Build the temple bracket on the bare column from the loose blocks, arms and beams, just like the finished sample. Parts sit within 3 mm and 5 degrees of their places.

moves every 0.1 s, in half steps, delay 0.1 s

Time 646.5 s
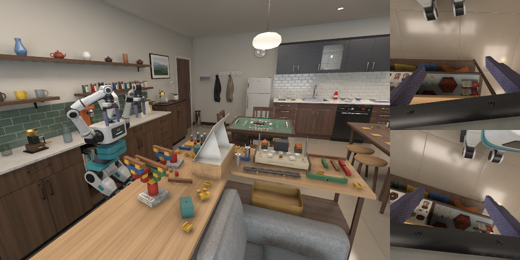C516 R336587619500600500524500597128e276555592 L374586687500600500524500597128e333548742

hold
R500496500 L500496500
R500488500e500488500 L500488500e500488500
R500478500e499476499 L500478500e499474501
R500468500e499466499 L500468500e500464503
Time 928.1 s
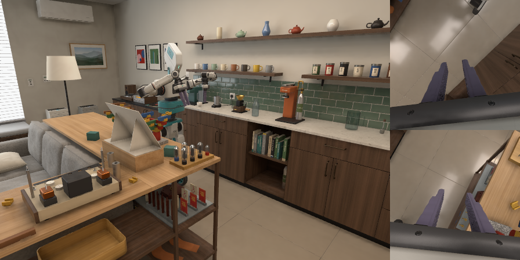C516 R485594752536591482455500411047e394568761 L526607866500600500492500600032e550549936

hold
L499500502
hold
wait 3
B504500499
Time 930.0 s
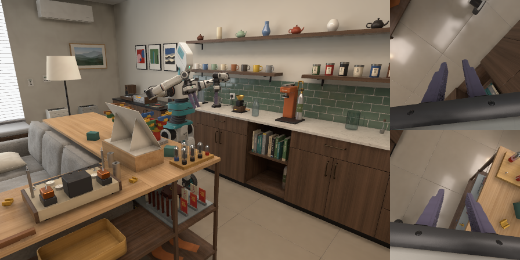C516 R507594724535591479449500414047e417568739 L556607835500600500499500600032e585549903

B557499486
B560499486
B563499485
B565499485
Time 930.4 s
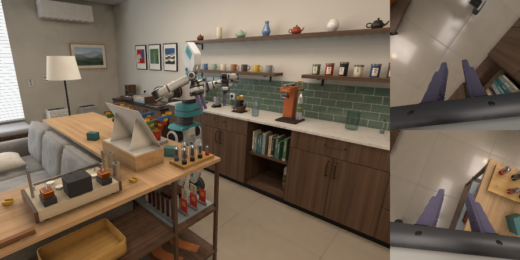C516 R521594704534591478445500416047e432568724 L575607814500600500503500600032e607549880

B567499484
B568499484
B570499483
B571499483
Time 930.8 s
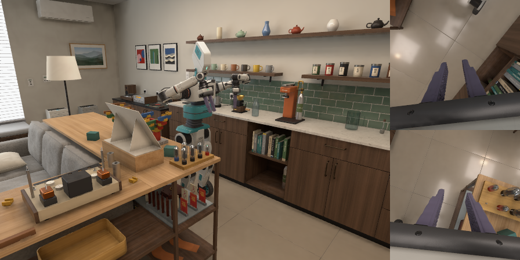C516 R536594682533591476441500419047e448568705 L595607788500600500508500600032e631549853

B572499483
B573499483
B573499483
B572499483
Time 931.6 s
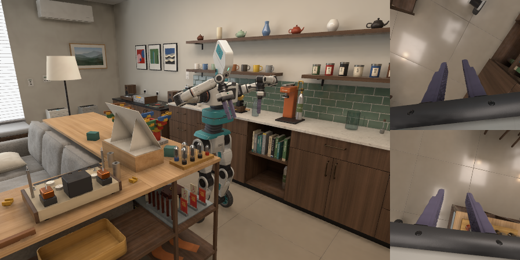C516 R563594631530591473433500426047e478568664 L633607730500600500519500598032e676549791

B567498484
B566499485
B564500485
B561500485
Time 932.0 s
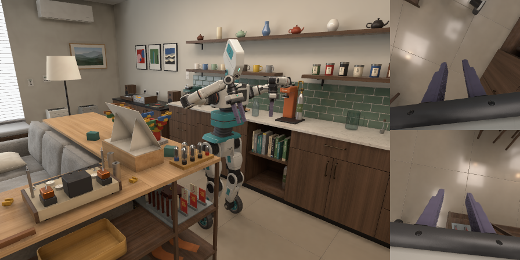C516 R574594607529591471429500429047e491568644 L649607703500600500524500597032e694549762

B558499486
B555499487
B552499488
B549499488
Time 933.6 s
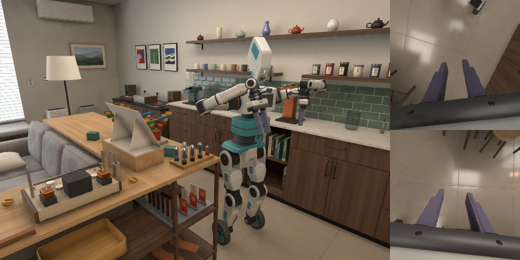C516 R591594558526591469423500437047e512568603 L675607646500600500533500594032e726549700

B505500495
B510499493
B513499490
B516500487
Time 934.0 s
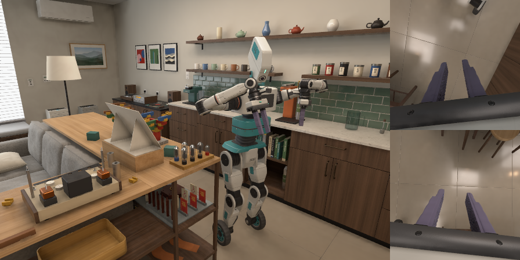C516 R590594555525591468421500438047e512568602 L676607641500600500535500594032e728549694

B519500485
B523500482
B526500479
R498500499 L499498497 B529499477
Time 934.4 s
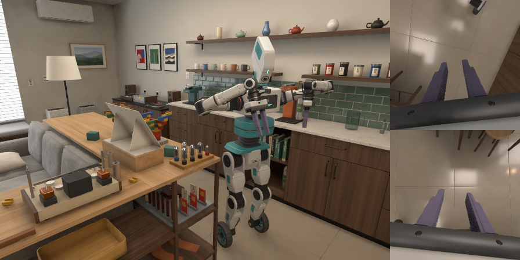C516 R586594547523591467418500443047e511568598 L677607628500600500540500591032e732549678

B532499475
B535499472
B537499470
B540499468
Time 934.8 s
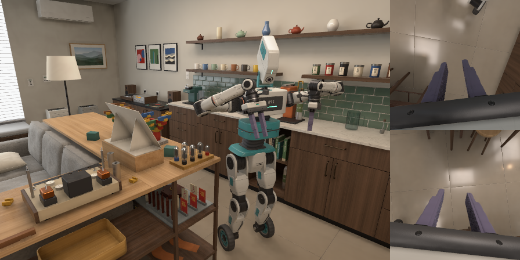C516 R579594535520591465413500450047e509568593 L677607608500600500548500588032e736549653

B544499465
B547498462
B549498461
B551498459
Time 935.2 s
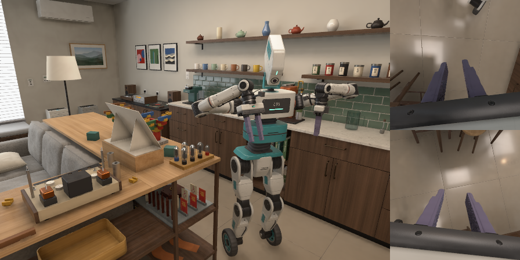C516 R570594522517591463409500459047e506568587 L674607585500600500557500582032e738549629

B553498457
R498500499 B556498455
B558498453
B560497452
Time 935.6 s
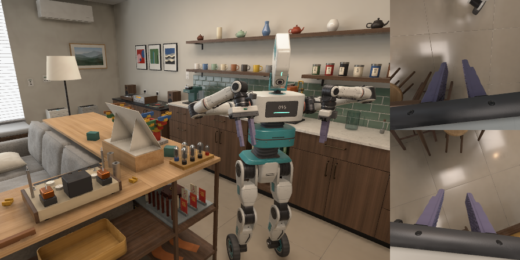C516 R554594504511591461404500474047e500568578 L667607551500600500569500573032e735549579

L498500499 B562497450
B564497449
B566497447
B567497446
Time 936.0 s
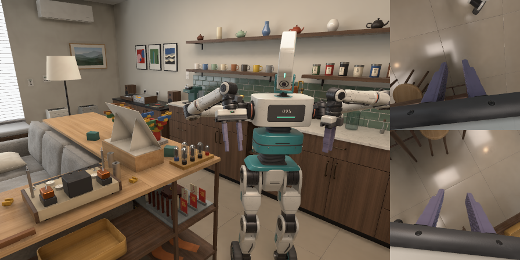C516 R534594489504591460401500489047e493568570 L653607516500600500579500561032e725549533

B568496445
B570496444
B571496443
B572496443
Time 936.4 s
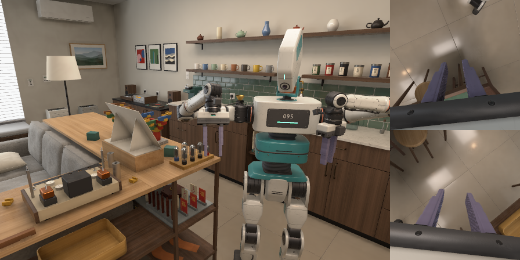C516 R510594475497591459400500507047e483568562 L632607482500600500589500546032e706549486

B572496442
B573496441
B574496441
B574496441
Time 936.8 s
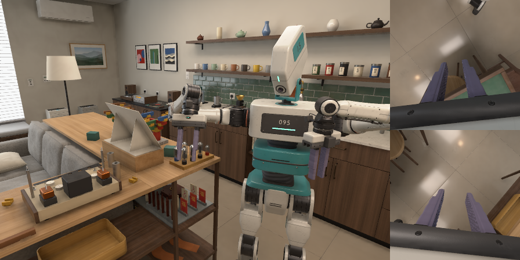C516 R483594466490591461403500525047e473568556 L603607450500600500596500529032e677549441

B574496440
B574496440
B574496441
B573496441
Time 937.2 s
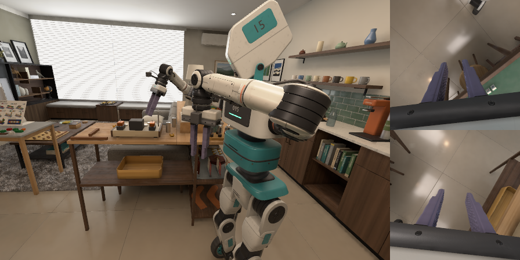C519 R428559495463591482457500590047e491534561 L493572392500600500584500445032e534515330

B573496441
B572497442
B572497443
B571496443
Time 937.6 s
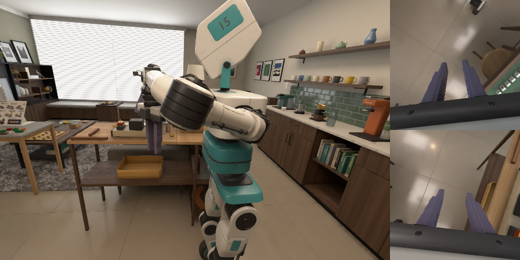C519 R407559513461591489474500597047e480534567 L452572401500600500572500431032e481515332

B570496444
B568496445
B567497446
B566497447
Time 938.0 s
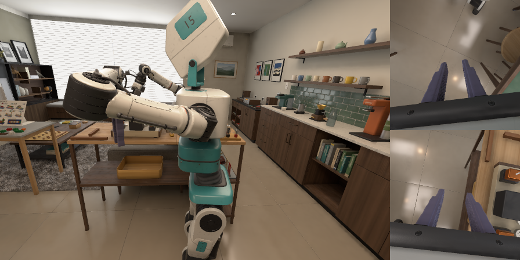C519 R392559532460591495489500599047e474534573 L420572414500600500561500421032e443515340

B564497448
B562497450
B561497452
B559498453
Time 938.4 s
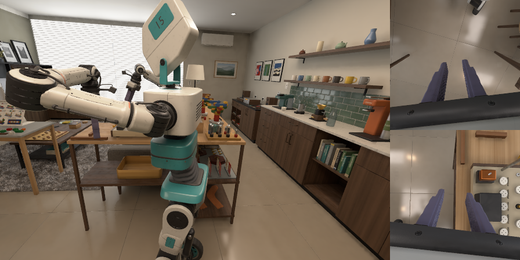C519 R378559557459591503507500600047e465534583 L384572435500600500546500411032e389515361

B556498454
B554498457
B552498459
R500500500 B549498461
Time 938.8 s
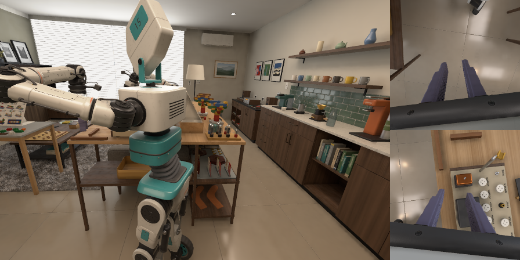C519 R371559577460591508520500598047e460534591 L360572456500600500533500406032e354515382

B546498462
B544499465
B541499467
B538499469
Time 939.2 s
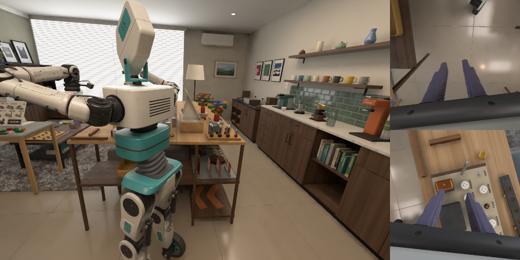C519 R366559594461591513531500595047e457534598 L343572475500600500523500403032e329515402

B535499472
B532499474
B529499477
B526500479
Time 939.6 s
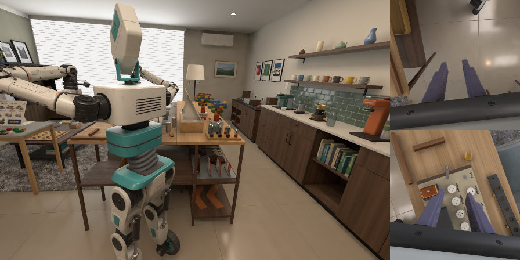C519 R365559607463591516539500592047e456534604 L332572490500600500515500401032e312515418

B523500482
R498502498 L500502498 B519500484
B516500487
L502500498 B513500490
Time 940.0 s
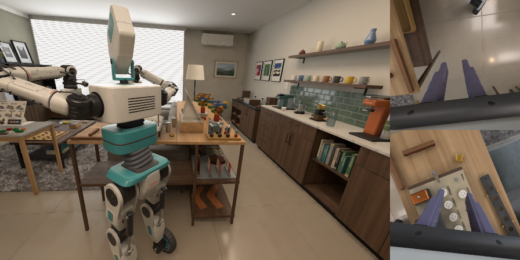C519 R364560615463591518544500590047e455534607 L325573499500600500510500400032e302515429

B510500493
B506500495
hold
hold
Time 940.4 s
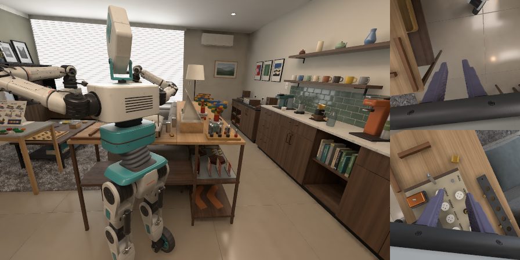C519 R364560617464591518545500589047e455534608 L323573502500600500508500400032e298515432

R502498498
hold
hold
hold
R485508507500500500512 L497508515500500500512
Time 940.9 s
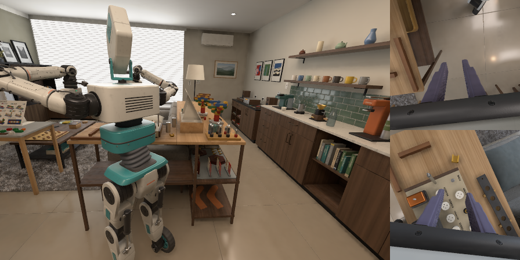C519 R364560617464591518545500589047e455534608 L323573502500600500508500400032e299515432

R465518516 L495520532
R442534525 L493536551
R426544533 L488548566
R414550538 L487556577
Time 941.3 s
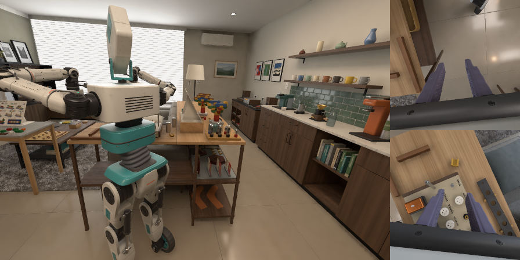C519 R355565621464592518545500589059e445535609 L322578511500600499508499400044e298518442

R407556542500498502500 L486560583
R407564542 L487564587502498500500
R413572540502498502500 L487564589
R422584536 L486562589502498502500
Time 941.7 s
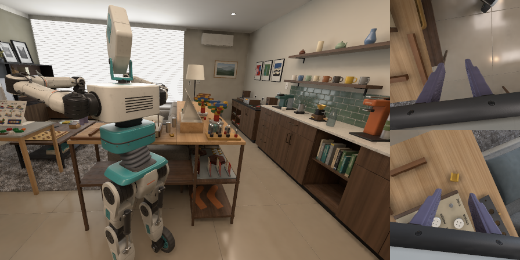C519 R335578630464592517544501590059e428539608 L319592529501600499509499400044e301525460

R431592532 L485560588
R448596524 L488558583
R465594516502498502500 L489554576
R480580511 L490544562
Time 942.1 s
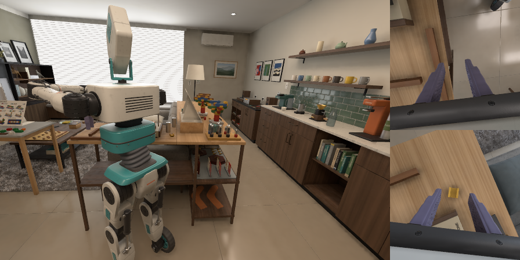C519 R321599636464592517543500590059e417547604 L316605548501600499509499400044e308533476

R491564504 L492532547
R496542501 L495520532
R498524500 L496512519
hold
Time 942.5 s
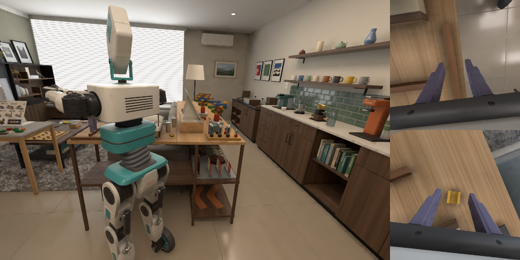C519 R319611637464592517543500590059e416552603 L315612557500600499510499400044e313537483

R500502500 L498502502
hold
hold
R500512500 L500512500500498500500
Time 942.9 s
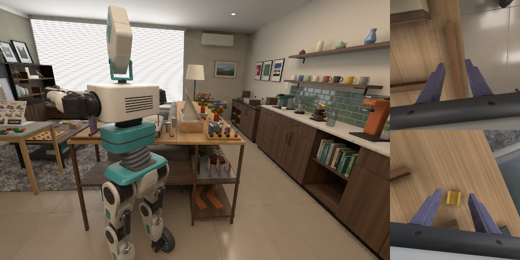C519 R319612637463591517543500590059e416552603 L315612558500600500509500400044e313537483

R500528500 L500526500
R500544500 L500544502
R500554500 L498554502
R500550500 L500550502
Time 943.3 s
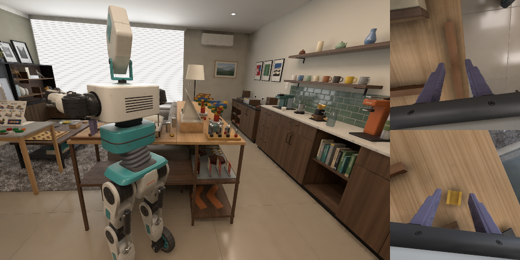C519 R319621637464591517543500590059e415556603 L315621558500600500510500401044e314542484

R500538500 L500538502
R500524500 L500526500
R500514500 L500514500
L500506500
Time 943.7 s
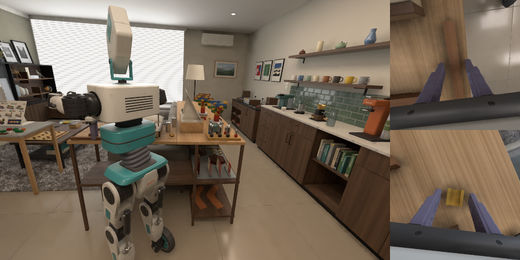C519 R319627637463591517543500590059e415558602 L315627558500600500510500401044e314545485

R500502500
hold
R500500500500500500463 L498498500500500500465
hold
L500500500
